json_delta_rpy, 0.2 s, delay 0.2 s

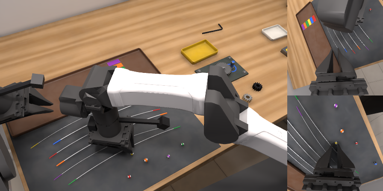R 339 48 29, -5 -10 -99, -82 57 -2, 16. L 462 213 144, 8 -55 -83, -94 24 -25, 15. Camera 6 203 713, 55 -30 -78, -41 -91 5

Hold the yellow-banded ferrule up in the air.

{"right": {"position": {"x": 1.2, "y": 1.4, "z": -1.6}}}
